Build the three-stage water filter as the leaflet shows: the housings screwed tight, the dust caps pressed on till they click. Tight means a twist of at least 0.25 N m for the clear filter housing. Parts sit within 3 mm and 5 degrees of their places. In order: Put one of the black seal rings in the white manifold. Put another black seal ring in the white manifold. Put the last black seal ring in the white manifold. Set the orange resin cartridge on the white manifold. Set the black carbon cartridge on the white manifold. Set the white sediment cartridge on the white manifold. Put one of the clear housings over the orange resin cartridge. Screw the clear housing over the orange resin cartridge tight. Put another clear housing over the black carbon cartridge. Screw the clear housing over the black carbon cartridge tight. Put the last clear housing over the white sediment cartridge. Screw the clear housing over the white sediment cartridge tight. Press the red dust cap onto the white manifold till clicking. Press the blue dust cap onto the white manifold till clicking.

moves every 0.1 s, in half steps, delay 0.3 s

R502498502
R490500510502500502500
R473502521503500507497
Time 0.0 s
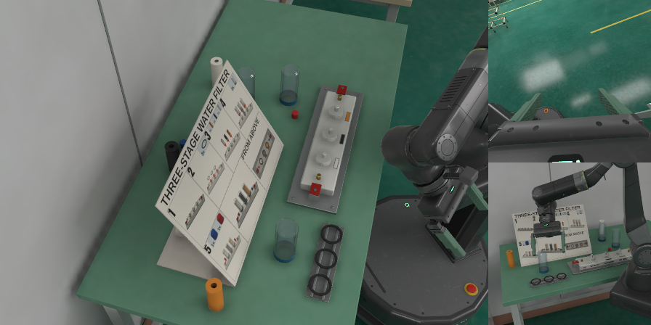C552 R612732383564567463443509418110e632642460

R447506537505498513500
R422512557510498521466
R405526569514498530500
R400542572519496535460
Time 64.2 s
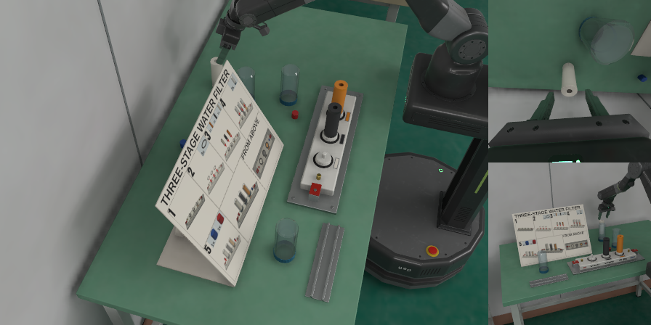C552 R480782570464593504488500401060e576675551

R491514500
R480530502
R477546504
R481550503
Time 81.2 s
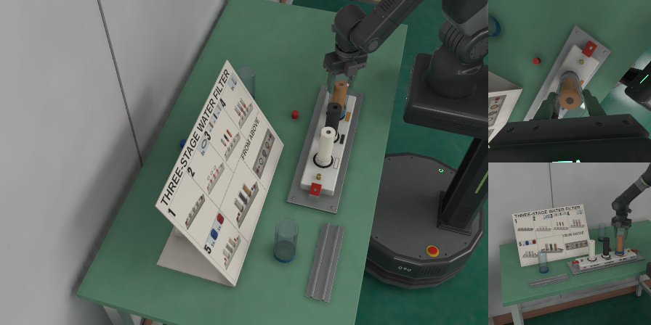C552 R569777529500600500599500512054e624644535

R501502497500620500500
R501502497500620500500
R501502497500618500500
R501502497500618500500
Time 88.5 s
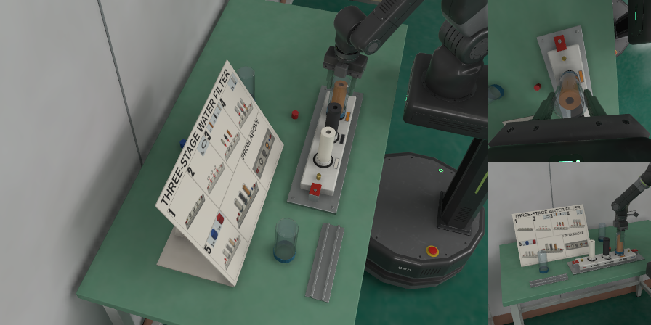C552 R569778528500600500580500440055e623645535

R505500502500610500500
R505500502500612500500
R504500500500612500500
R504500500500610500500
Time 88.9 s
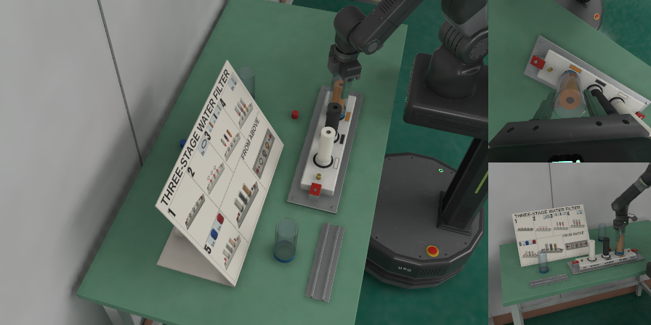C552 R568778528500600500510500400055e623645535

R506500499500610500500
R506500499500612500500
R505500497500612500500
R504500498500610500500
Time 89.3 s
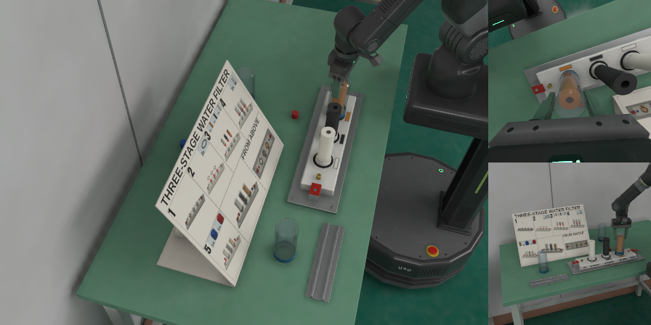C552 R568778529500600500434500425055e623645535

R504500498500610500500
R504500498500612500500
R504500498500612500500
R504500498500606500500
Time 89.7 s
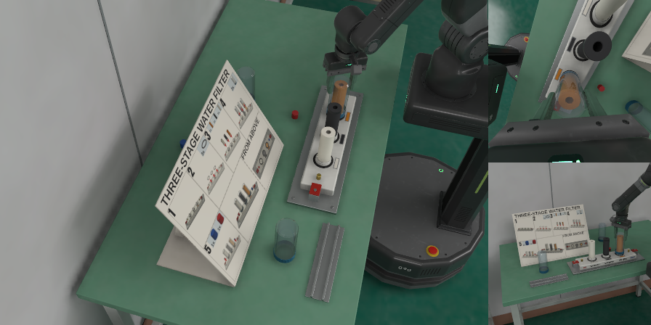C552 R569778529500600500400500498055e623645535

R503500496500590500500
R501500497500570500500
R501500497500538500500
R501500497500512500500
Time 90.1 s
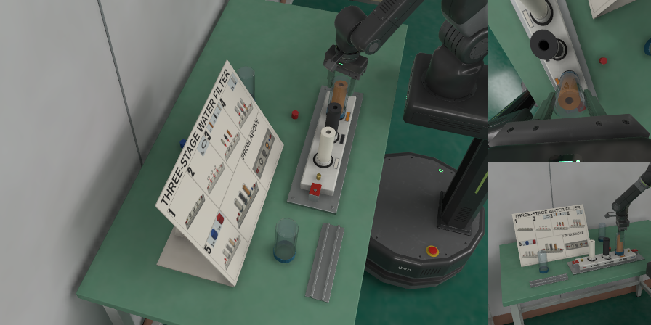C552 R569778529500600500426500568055e623645535

hold
hold
R500500500500500500500
hold
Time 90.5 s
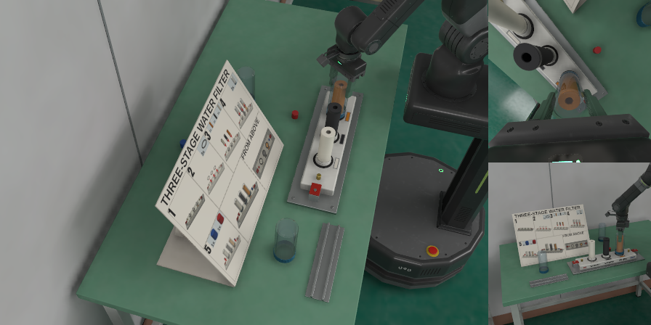C552 R569778529500600500439500580055e623645534

hold
hold
R501500502500500500500
hold
hold
hold
R500500500500500500512
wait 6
R503498501500478500500
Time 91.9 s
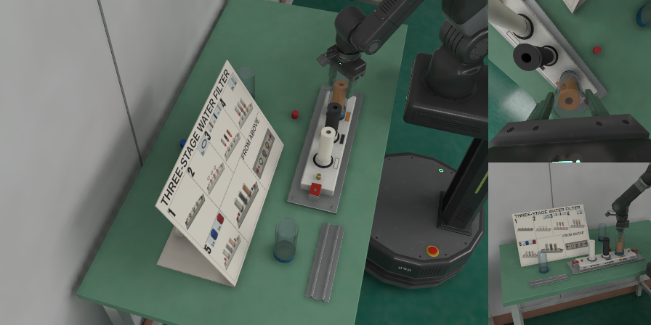C552 R569778529500600500439500580067e623645534

R502498499500452500500
R502500499500424500500
R503500501500402500500
R503500501500392500500
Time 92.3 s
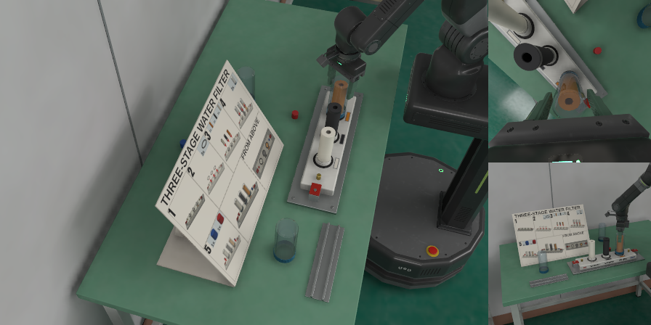C552 R569778528500600500431500572067e623645534

R501498502500390500500
R501498502500390500500
R501500502500390500500
R501500502500390500500
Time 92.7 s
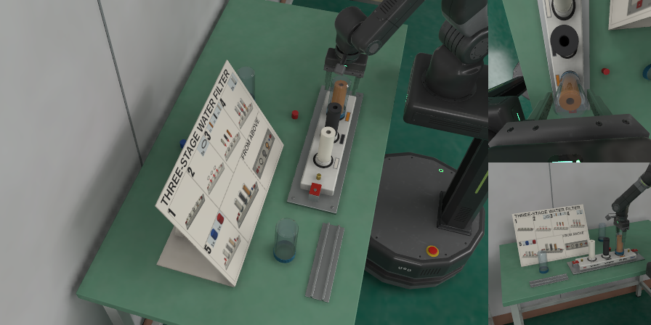C552 R569778528500600500400500509067e623645534

R500500500500388500500
R500498500500388500500
R503498501500390500500
R503500501500390500500
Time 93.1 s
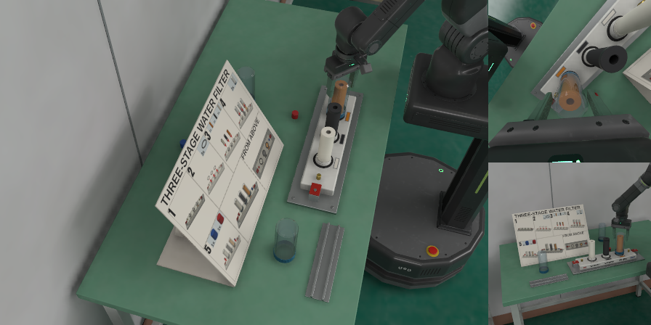C552 R569778528500600500425500433067e623645534

R501500502500388500500
R501500502500388500500
R501498502500390500500
R501498502500390500500
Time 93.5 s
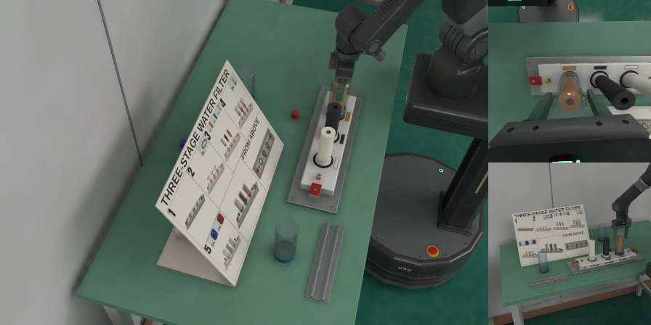C552 R569778528500600500499500400067e623645534

R500500500500390500500
R502500499500388500500
R503500501500388500500
R501498502500390500500
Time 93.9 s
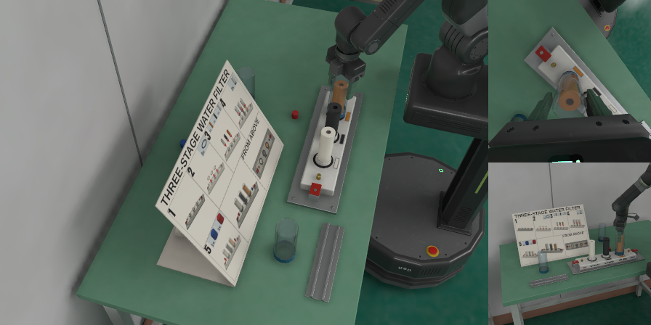C552 R569778528500600500572500431067e623645535

R501498502500390500500
R501500502501402502500
R503500501501420502460
R503498501500450500460
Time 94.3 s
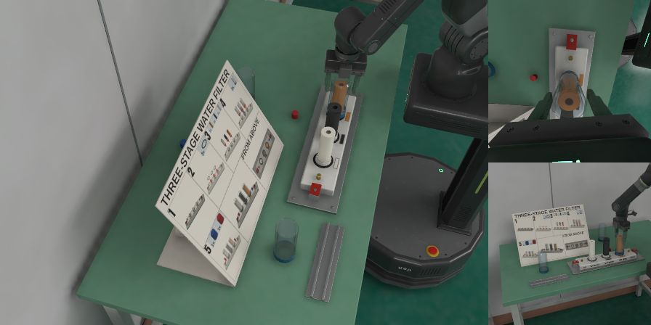C552 R569778528500600500600500506067e623645534

R501498502500480500460
hold
R501500502500500500460
R503500501500500500490
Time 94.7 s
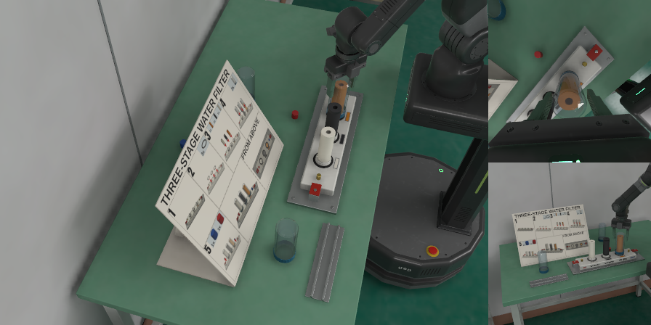C552 R569778528500600500585500553067e623645534

R503500501500502500490
R503500501500520500490
R503500501500546500500
R503500501500576500500
R503500501500598500500
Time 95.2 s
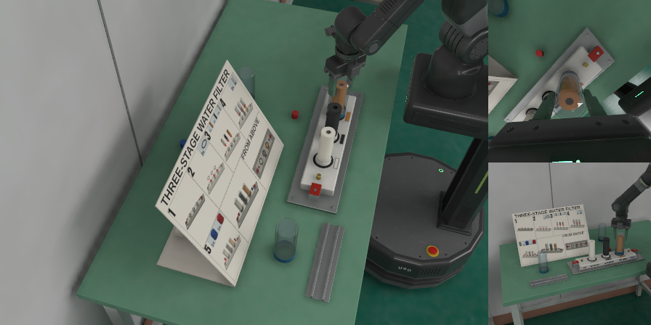C552 R569778528500600500586500552055e623645534

R503500501500608500500
R503500501500610500500
R503500501500612500500
R503500501500612500500
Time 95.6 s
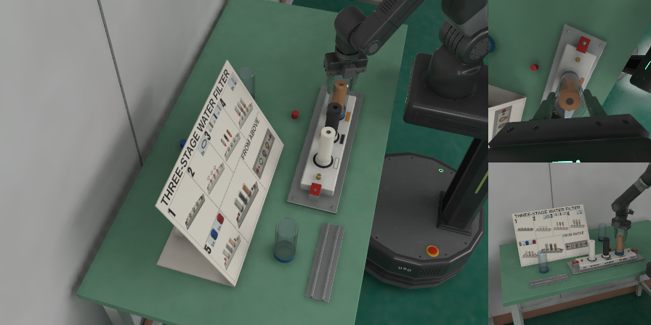C552 R569778528500600500600500495055e623645534

R503500501500612500500
R503500501500612500500
R504500500500612500500
R504500500500612500500
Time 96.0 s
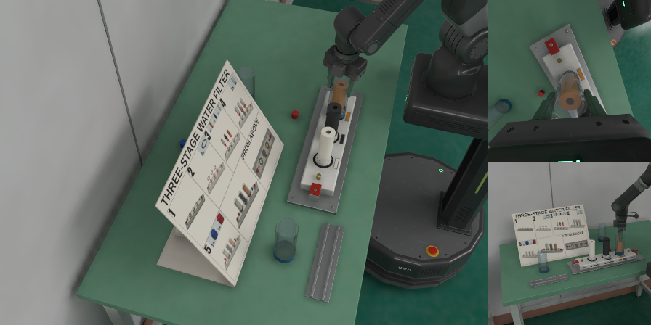C552 R569778528500600500564500424055e623645534

R504500500500612500500
R504500500500612500500
R504500500500612500500
R504500500500612500500
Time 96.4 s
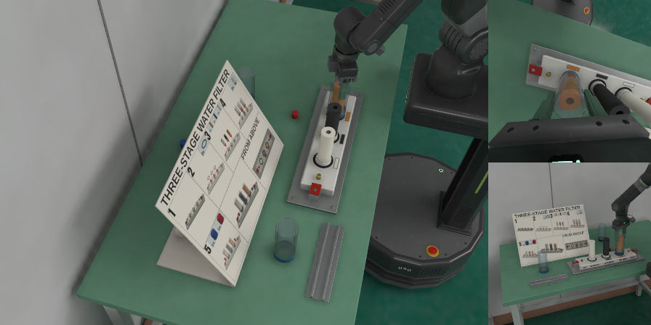C552 R568778528500600500487500401055e623645534

R504500500500612500500
R504500500500610500500
R504500498500610500500
R504500498500612500500
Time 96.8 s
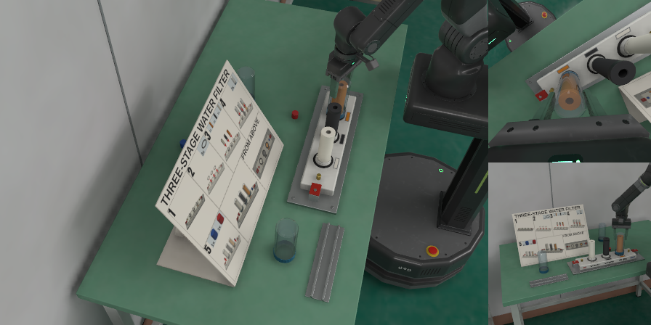C552 R569778529500600500419500442055e623645534

R504500498500612500500
R504500498500612500500
R504500498500598500500
R502500499500580500500
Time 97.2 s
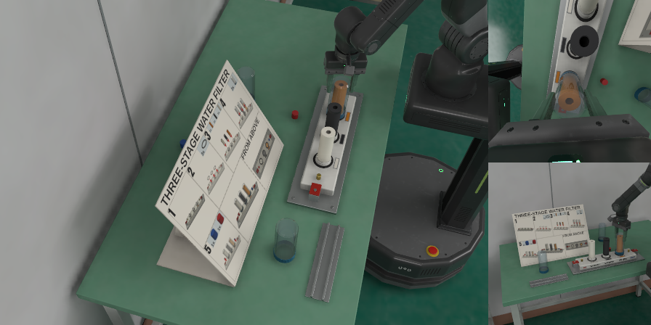C552 R569778529500600500402500520055e623645534

R502500499500550500500
R502500499500522500500
hold
hold
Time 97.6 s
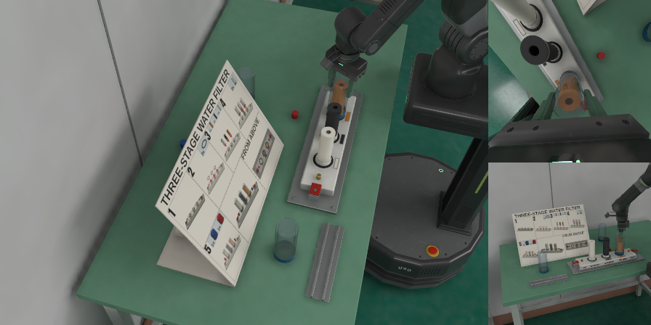C552 R569779529500600500435500576055e623645534

hold
hold
hold
hold
R503500501500500500511
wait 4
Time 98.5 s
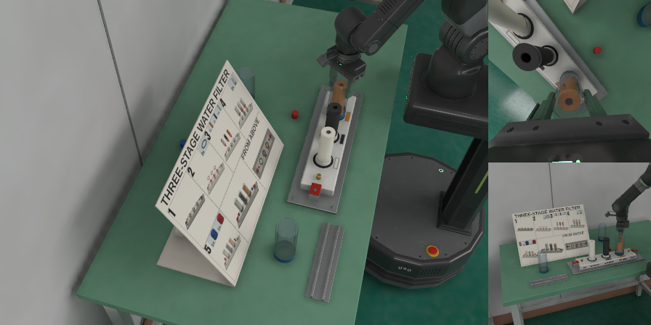C552 R569779529500600500439500579055e623645534

R500498500
R500498500500494500500
R500498500500470500500
R500500500500444500500
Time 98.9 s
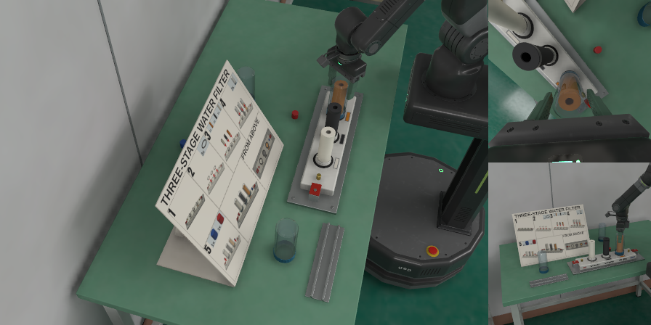C552 R569779528500600500439500579066e623645534

R502500499500418500500
R503500501500400500500
R501500502500390500500
R501498502500388500500
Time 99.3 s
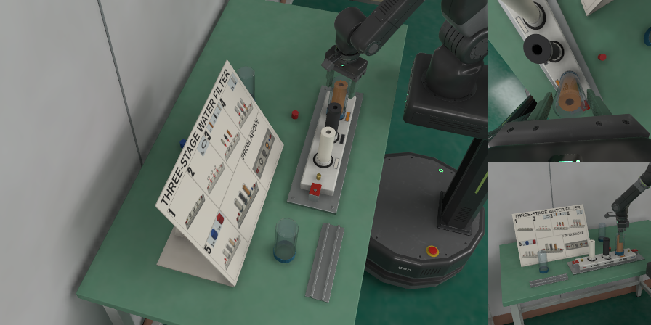C552 R569779528500600500414500551066e623645534

R500498500500390500500
R501500502500390500500
R501500502500390500500
R501500502500390500500
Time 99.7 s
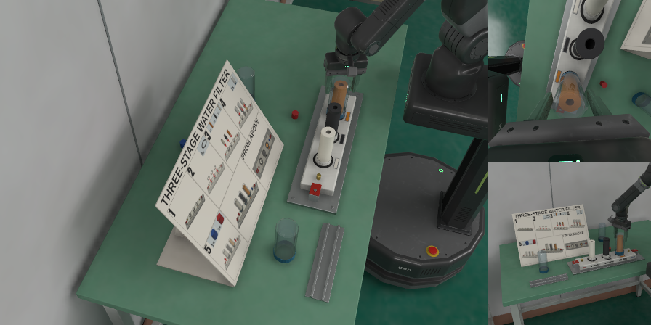C552 R569779528500600500404500472066e623645534

R502498499500388500500
R503498501500388500500
R501498502500390500500
R501500502500390500500
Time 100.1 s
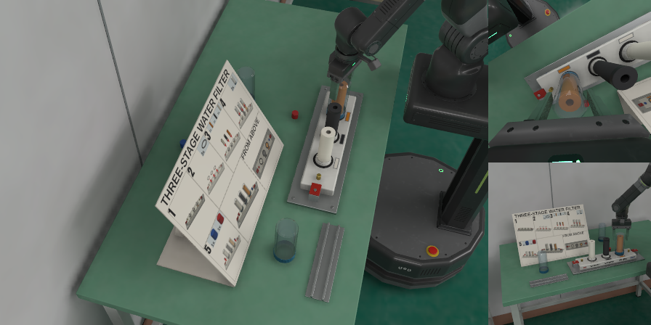C552 R569779528500600500455500410066e623645534

R500500500500390500500
R501500502500390500500
R501500502500388500500
R503500501500388500500
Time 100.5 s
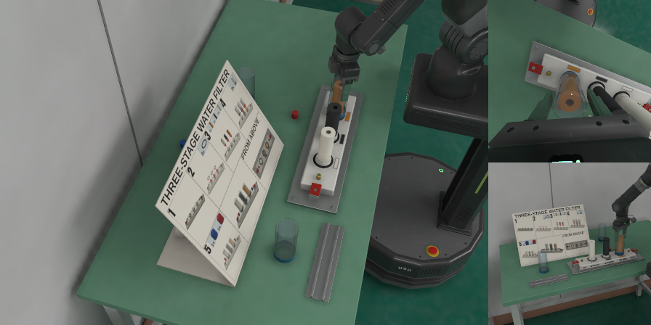C552 R569779528500600500535500406066e623645534

R503498501500390500500
R501498502500390500500
R501498502500390500500
R501500502500392500500
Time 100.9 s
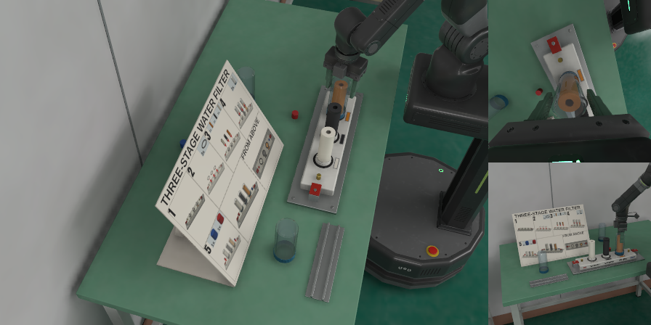C552 R569779528500600500593500462066e623645534

R500500500501406502500
R500500500501428502460
R503498501500460500460
R503498501500486500460
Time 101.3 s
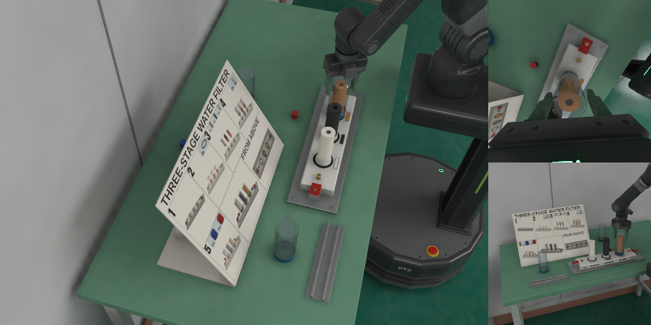C552 R569779528500600500593500537066e623645534

R501500502500498500460
R501500502500506500490
R501500502500530500490
R501500502500558500490
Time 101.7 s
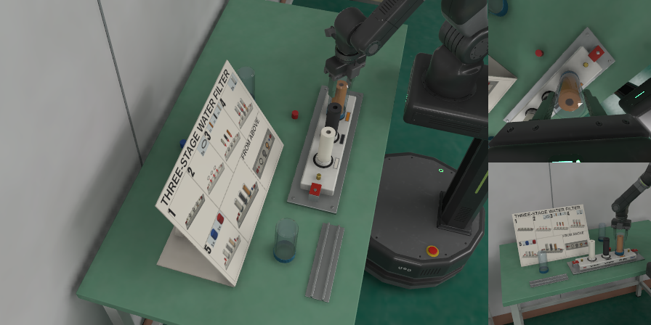C552 R569779528500600500584500554055e623645534

R501500502500586500500
R503500501500606500500
R503500501500616500500
R504500503500616500500
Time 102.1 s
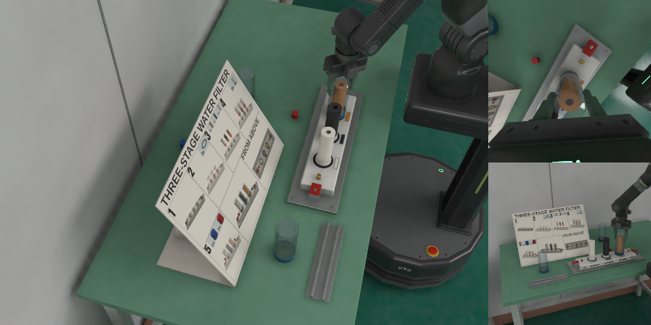C552 R569779528500600500600500507055e623645534

R504500503500616500500
R504500503500616500500
R505500502500616500500
R505500502500616500500
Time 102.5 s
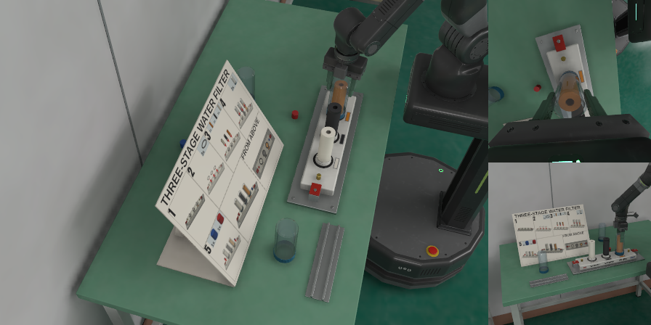C552 R569779528500600500578500437055e622645534

R505500502500616500500
R504500500500616500500
R504500500500616500500
R504500500500618500500
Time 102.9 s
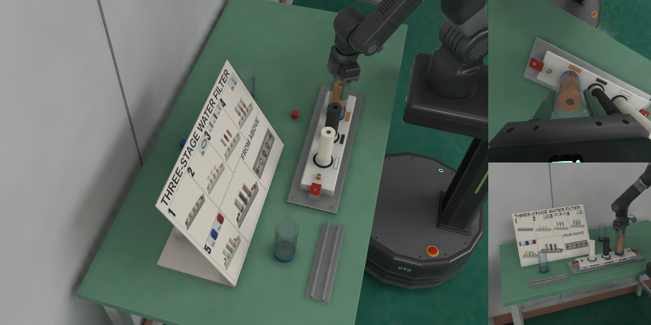C552 R568779528500600500503500400055e622645534

R504500500500618500500
R504500500500616500500
R504500498500616500500
R504500498500612500500
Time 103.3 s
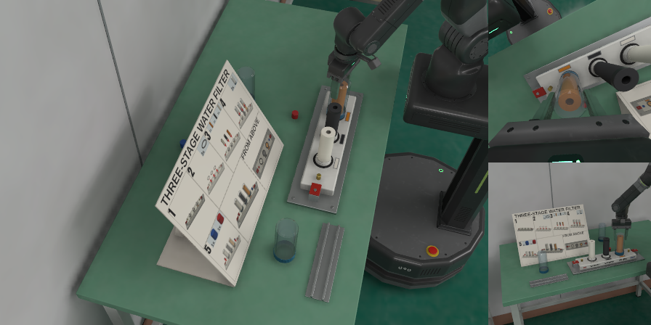C552 R568779529500600500425500433055e622645534

R504500498500596500500
R504500498500576500500
R504500498500556500500
R504500498500540500500
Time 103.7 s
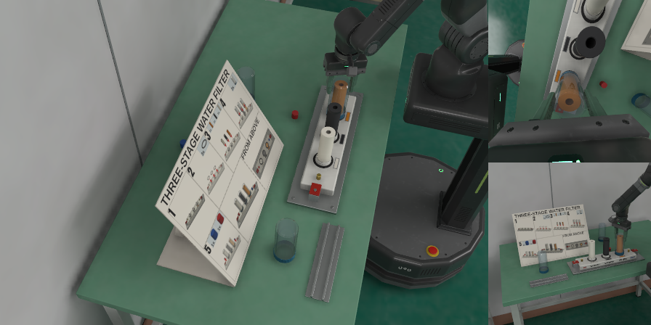C552 R569779529500600500400500507055e622645534

R503500496500524500500
R504500498500514500500
hold
hold
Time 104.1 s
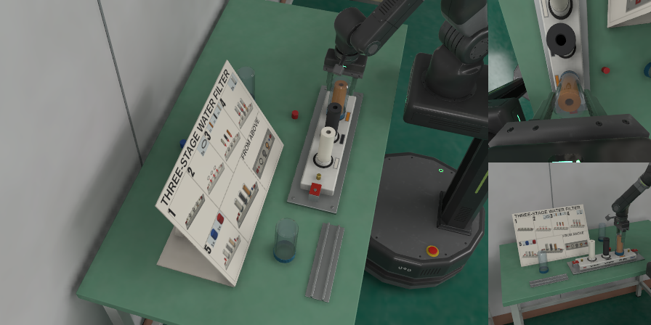C552 R569779528500600500406500534055e622645534

R503498501500500500500
hold
hold
hold
R503498501500500500512
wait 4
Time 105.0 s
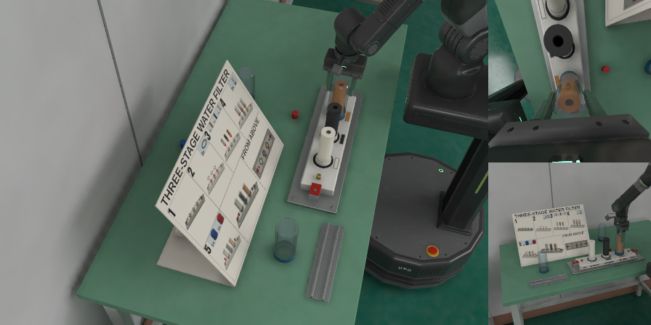C552 R569779528500600500406500535055e622645534

R500500500
R500492500500502500500
R502474499500506500500
R501456497499502503500
R498442492497494506500
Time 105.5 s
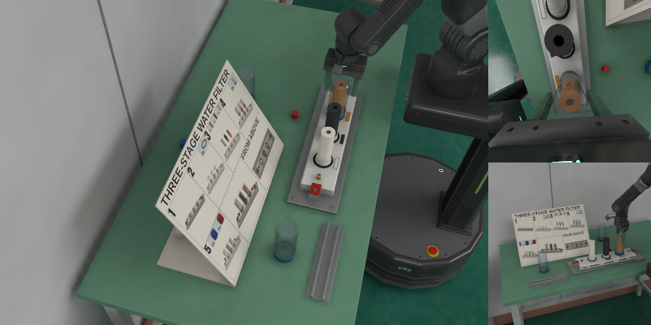C552 R569779528500600500407500536067e623645534

R487440473495480512500
R470452434494458522500
R458470407495440528500
R456482399498430526500
